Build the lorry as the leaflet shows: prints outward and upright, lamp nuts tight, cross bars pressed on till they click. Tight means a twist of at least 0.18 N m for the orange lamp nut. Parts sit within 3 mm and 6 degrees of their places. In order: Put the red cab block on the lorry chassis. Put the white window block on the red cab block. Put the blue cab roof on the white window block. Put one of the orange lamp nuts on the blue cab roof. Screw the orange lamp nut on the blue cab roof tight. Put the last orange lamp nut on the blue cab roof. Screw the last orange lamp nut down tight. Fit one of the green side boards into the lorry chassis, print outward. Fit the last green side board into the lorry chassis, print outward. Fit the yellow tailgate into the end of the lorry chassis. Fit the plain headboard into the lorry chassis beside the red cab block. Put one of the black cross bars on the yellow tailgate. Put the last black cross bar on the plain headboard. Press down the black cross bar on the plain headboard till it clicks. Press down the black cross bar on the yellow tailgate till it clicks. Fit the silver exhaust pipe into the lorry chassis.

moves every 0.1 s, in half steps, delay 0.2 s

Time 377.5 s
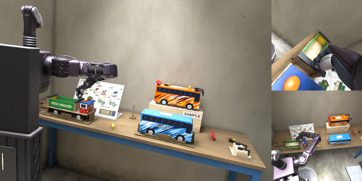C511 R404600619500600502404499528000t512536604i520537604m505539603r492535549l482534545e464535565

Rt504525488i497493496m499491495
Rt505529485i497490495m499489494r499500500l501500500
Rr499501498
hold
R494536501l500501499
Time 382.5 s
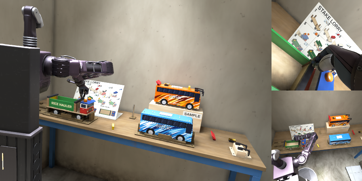C511 R406599627500600500527500596000t513536603i521541605m504541605r491535551l482533546e456533573

hold
R494502498t500502499
R493502500
R493502500
hold
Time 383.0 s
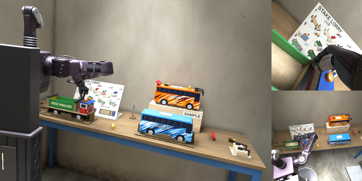C511 R406599627500600500527500596000t513536603i521541605m504540605r491535551l482533546e456533573

hold
Rt501512495i498494497m500496497
Rt503522489i496489495m499491494r500500499l501501499
Rt503525486i495487493m499489492r500501498l501501498
Rt503523487i495488494m498489493
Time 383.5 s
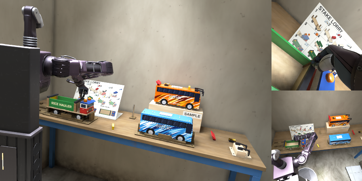C511 R405600627500600500527500596000t513539602i521540605m505540604r491535551l482534546e456533573

Rm497489493r500501498
R500500500t503522488r500501498l500501499
R507498500
R512498500t503518491i497489495m499490495l500501499
Rt502514493i498491496m499492496r500500499
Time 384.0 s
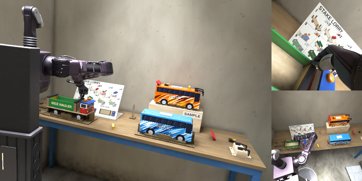C511 R406599627500600500527500596000t512541602i519541605m505540604r492536548l482535544e456533573

R500502500t503517491i497490495m499491495
R496506499t502514493i496494497m500493496
R497506498t504521488i496489494m500490493
R497506498i496488494
hold
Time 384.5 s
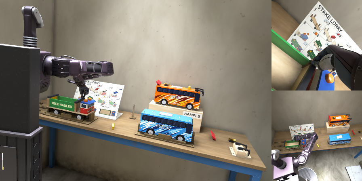C511 R407600627500600500527500596000t513542602i520540605m505539604r492536547l482535543e457534572

R496506499
R494506501
R494506501
R494506501
R494506501
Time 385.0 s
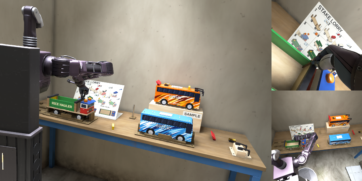C511 R406600628500600500527500596000t513543601i519540605m504538603r492536547l482535543e456534573

hold
R497506501
hold
hold
R494506501
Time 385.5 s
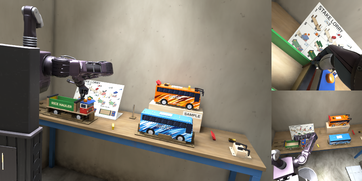C511 R406600628500600500527500596000t513543601i519540605m504538603r492536547l482535543e456534573

hold
R492506502
hold
R492506502
R492506502
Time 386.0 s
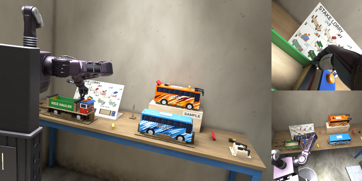C511 R405600628500600500527500596000t513543601i519540605m504538602r492536547l482535543e455534574

R492506502
R493504500
Rt504518489m500496498
hold
hold
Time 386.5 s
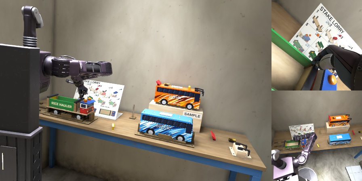C511 R404600628500600500527500596000t512544601i519540605m504533600r492536547l482535543e454534575

R497498501
R497492501
R498484499
R502478497t503511494i498491496m500499500r500501498l500500498e503476499
R516476494t501502499i500496499m500503503
R530478491t500494502i500500501m500506505
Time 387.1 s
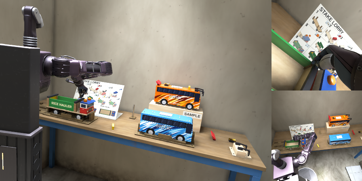C511 R404598628500600500527500596000t512545601i519540605m504533600r492536547l482535543e454532574

R538484486t498493502i499502501m500506505r500499502l500499502e529478474
R538488486499502502500t498494501m500506504r500498504l501499504
R523494491t498496501r500498505l501499504
R508498496500500500500m500506503
Rt497496501i500499500
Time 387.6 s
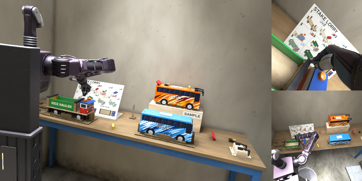C511 R412594626499600500528500596000t514542601i521542606m504534601r492535549l482534544e460528569

hold
hold
Rt497497499i501501500m499504503l500500501
Rt507499499i503512503m500505504r500500501
Rt524509493i507535502m500532511r500497513l501497504
Rt534521482i507561491m498565506r497514541l499502524
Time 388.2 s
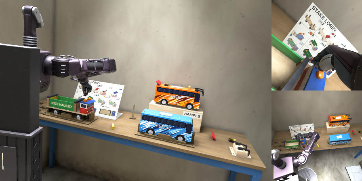C511 R412594626499600500527500596000t514541600i522542606m504534601r492535551l482534546e461528569

Rt530533471i504566476m500578489r493557547l492528540
Rt511537465i498545477m499562478r493585521l485566525
Rt501527475i498522483m500534480r496572496l485567503
Rt499515484i497506494m500512490r500537484l491538492
Rt499503498i495494505m500498500l498509494
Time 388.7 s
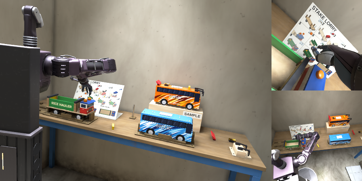C511 R412594626499600500527500596028t550576570i528615588m503618596r485597599l473574588e461528569

Rt500489508i491470520m500463515r501486508l500495504
Rt492476513i489444523m500425501r503441510l504468510
Rt482465509i492434513m502423475r505420483l510442494
Rt474463499i496450502m503448461r505436462l512444473
Rt479473497i499477497m502482471r503471459l505466467
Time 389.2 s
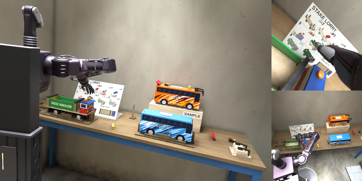C511 R412594626499600500527500596000t543571572i516580607m502569603r487580601l471579586e461528569

Rt487485495i500492498r501495479l504491476
Rt495495498m500499494l503499490
R498500499t498499499r500500497
R499508502t499499499i500498499l501500498
R501516506501500498500
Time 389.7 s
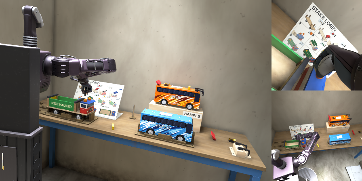C511 R412594626499600500527500596000t520538569i514542605m505536564r492534557l481532551e461528569

R500524507t498499498i500499500m500500499
R498526506i500499500
R498522503i500500501
R496516502
R494510501
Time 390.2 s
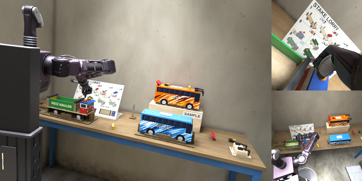C511 R412599628500600500527500596000t518537568i514540605m505536562r491534555l481532550e459531570

R493504500
R493500500
R493498500
R493500500
hold
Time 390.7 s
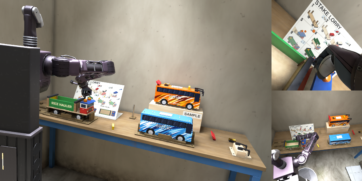C511 R411601628500600500527500596000t517537567i515539604m505536562r491534555l481532550e458532571

R496498499
R496498499
R496498499
hold
hold
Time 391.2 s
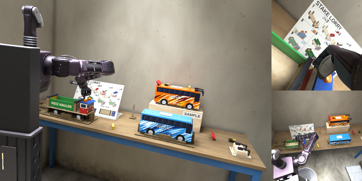C511 R410601628500600500527500596000t517537567i515539604m505536562r491534555l481532550e458532571

R497488498
R497478493
R487476480
R478482461
R469486453
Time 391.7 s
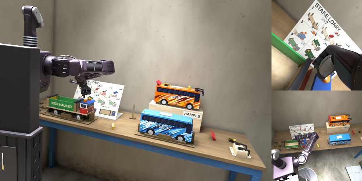C511 R410598627500600501527499596000t517537567i515539604m505536562r491534555l481532550e458531571

R469488453500498500500
R474494464
R485496476
R492498487
hold
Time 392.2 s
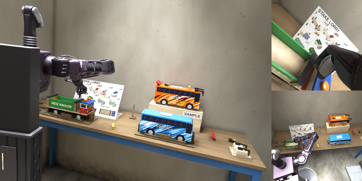C511 R403596617500600501527499596000t517537567i515539604m505536562r491534555l481532550e458531571

hold
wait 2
R498510499
R498520499498502499500
R498524499
R498520499
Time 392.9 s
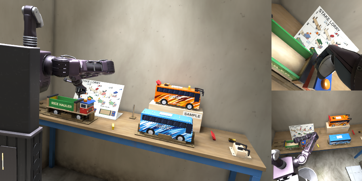C511 R403598617500600500527500596000t517537567i515539604m505536562r491534555l481532550e458532572

R498516499
R497512501
R498512503e490474512
R499516504i500502501e488474511
R499520504i500502501e493490507
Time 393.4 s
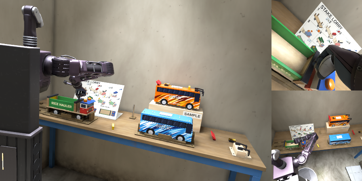C511 R404601618500600500528500596000t517537568i515537603m505536562r491534555l481532550e456532573

R499522504
R498526503497500501500i499505502
R496530502
R496532502i498508503
R494534501i498511504
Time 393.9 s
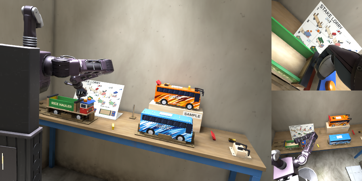C511 R404602619500600501528499596000t517536568i516531601m505536562r491534555l481532550e456530573

R494534501i497513505
Ri497515506
Ri497516506
Ri496518506
Ri496519507
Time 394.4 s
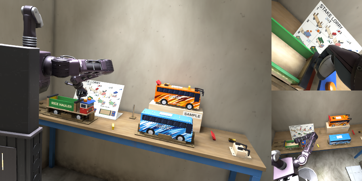C511 R405602620499600501528499596000t517536568i517529599m505536562r491534555l481532550e456531573

Ri496521508
Ri496522507
R492530497i495524507
R491520492i495526508
R490510486i494529508
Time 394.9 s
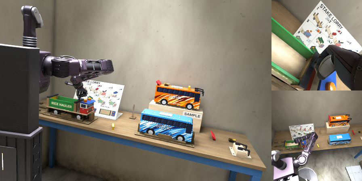C511 R405602620499600501528500596000t517536568i516531599m505536562r491534555l481532550e456531573

R492502487i495527507
R494492491i496525505
R497482501i496521503
R499476502
R499474497i501494499
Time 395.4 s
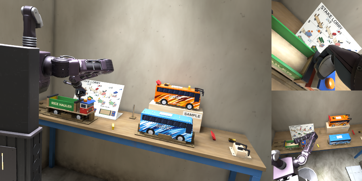C511 R403599617500600499527501596000t517537567i512557608m505536562r491534555l481532550e456529573

R498482496i502488498
Ri502489498
Ri501491498
hold
hold
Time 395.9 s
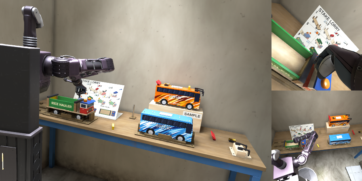C511 R403596617500600500528500596000t517537567i514542605m505536562r491534555l481532550e457527572

hold
R484496502500502500500e485482512
R466494509500504500500e462468528
R436490520500508500500e425454549
R408488530500514500500e388442561
R388486536501518498500e357442561
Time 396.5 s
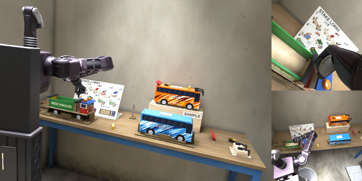C511 R397595619499600499530501595000t517537567i514540605m505536562r491534555l481532550e449522578

R378488537501518498500e346452549
R374488535501514498500e355476534
R374488535500512500500e372504523
R378490532
R383492528502502501500e404544511
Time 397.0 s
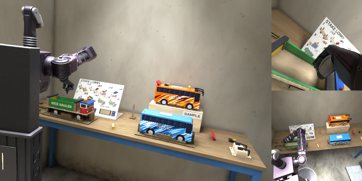C511 R371592628500600500542500591000t517537567i514540605m505536562r491534555l481532550e414514589

R404502523e428560508
R430514516e449566505
R463524509e477554502
R487524501e492536502
Re502516501
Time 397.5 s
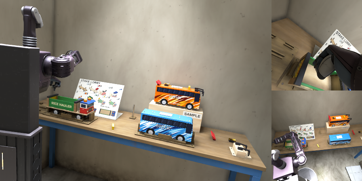C511 R347593635500600500544500590000t517537567i514540605m505536562r491534555l481532550e397527591

R499504497
hold
hold
hold
hold
hold
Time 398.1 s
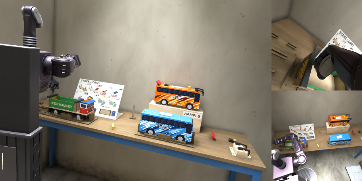C511 R346596635500600500544500590000t517537567i514540605m505536562r491534555l481532550e397529591

R501500498
hold
R501500498
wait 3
R499506497
R498516496498498499500
R495520497
R494520498
R498516499e503522499
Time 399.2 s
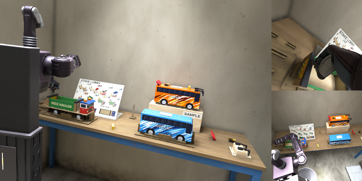C511 R346598635500600499543500590000t517537567i514540605m505536562r491534555l481532550e396530591

R506514499e509524501
R512512500e513520502
R514514500
R512516500500500500500
R510520499i499505502
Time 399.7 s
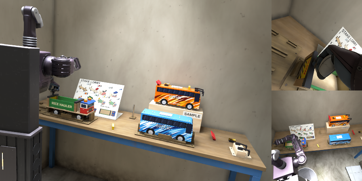C511 R347601635500600500543500590000t517537567i515537603m505536562r491534555l481532550e398534591

hold
hold
hold
R508522496i498510504
R511526498i498511504e508526498
R513530499i498512504
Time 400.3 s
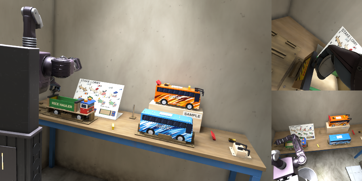C511 R348601636499600501543500590000t517536568i516533602m505536562r491534555l481532550e399535592

R514532500i498513505
Ri497515505
R512530496i497517506
Ri496520507
Ri495524509
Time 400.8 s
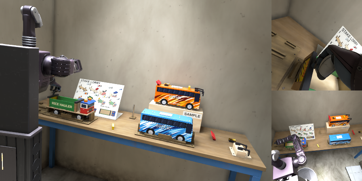C511 R349602637499600501543499590000t517536568i517529599m505536562r491534555l481532550e401537591

Ri495526509
Ri495528509
Ri495529509
R506524492
R501516491
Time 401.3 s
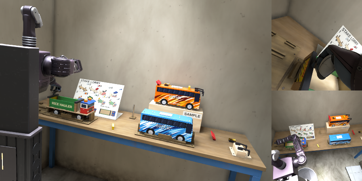C511 R349602637499600501543500590000t517537568i516530599m505536562r491534555l481532550e401537591

R492506490i495527508e484488499
R484498492i495526507e474482500
R484488495i496520506e477474499
R489478498i497514504e488474500
R497472501i499504501
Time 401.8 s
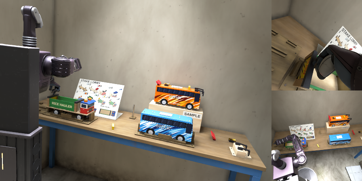C511 R347600634500600500543500590000t517537567i513550606m505536562r491534555l481532550e397534591

R499476497i501490498
R501482496i502489498e500484500
R499492497i501490498e498486499
Ri501494499e498492499
hold
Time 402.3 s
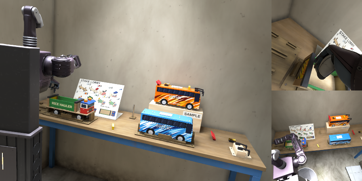C511 R346596634500600500543500590000t517537567i513547606m505536562r491534555l481532550e397529591

Ri501496499
hold
hold
hold
Rt500501506i499507502m500500503
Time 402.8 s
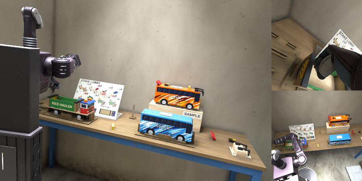C511 R346596635500600500543500590000t517537567i515540605m505536562r491534555l481532550e397528591

Rt499493525i500521504m499502517
Rt497473536i501538502m499520536
Rt496457529i504539498m500547538l501500500
Rt497461514i504525497m501545526
Rt498474501i504513497m501532508
Ri503509497m501515500
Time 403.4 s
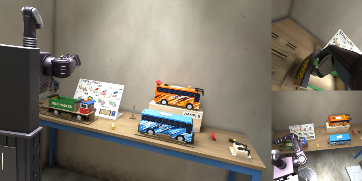C511 R346596635500600500543500590063t514501605i517580607m505573605r491534555l482532550e397529591

Rm500509500
hold
Rt500499500
hold
hold
